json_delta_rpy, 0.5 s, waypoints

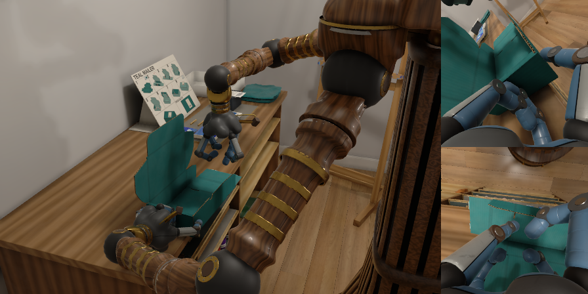R 478 -102 145, -6 -5 -100, 62 78 -8, 15, tips 0 0 178, 35 0 132, 0 34 132, -34 0 132. L 553 117 44, -6 -95 -31, -100 6 0, 154, tips 0 72 176, -28 0 107, 3 -102 179, 15 0 138. Base. Camera 41 1087 803, 32 -84 -43, -94 -35 0

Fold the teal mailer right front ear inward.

{"right": {"position": {"x": -56.7, "y": -106.2, "z": 4.8}, "rotation": {"roll": -6.0, "pitch": 4.0, "yaw": 7.3}, "grip": 0.07, "index": {"index_x": -0.4, "index_y": -0.2, "index_z": 0.5}, "middle": {"middle_x": 0.1, "middle_y": -0.7, "middle_z": 0.7}, "ring": {"ring_x": -0.3, "ring_y": 0.0, "ring_z": 0.4}}, "left": {"position": {"x": 0.1, "y": -0.3, "z": -0.1}, "rotation": {"roll": 0.0, "pitch": -0.1, "yaw": 0.0}, "grip": 0.71, "thumb": {"thumb_x": 0.0, "thumb_y": -14.3, "thumb_z": -2.1}, "index": {"index_x": 1.9, "index_y": 0.1, "index_z": 7.1}, "middle": {"middle_x": -10.1, "middle_y": 6.6, "middle_z": 0.3}, "ring": {"ring_x": 7.3, "ring_y": 0.3, "ring_z": -13.3}}}
